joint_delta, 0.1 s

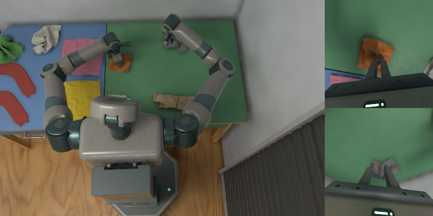R joints 63 34 -59 94 55 -104 -95, 687 -252 942, 17 -12 -98, 61 79 0, 40. L joints 61 23 -73 90 63 -93 -8, 620 86 835, 1 -2 -100, -94 -34 0, 12. Torso joints 761. Base. Camera -215 -135 2357, 34 -2 -94, -3 -100 1

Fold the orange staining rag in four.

R500499500498500500499500 L497500498496497504498498 B500500500
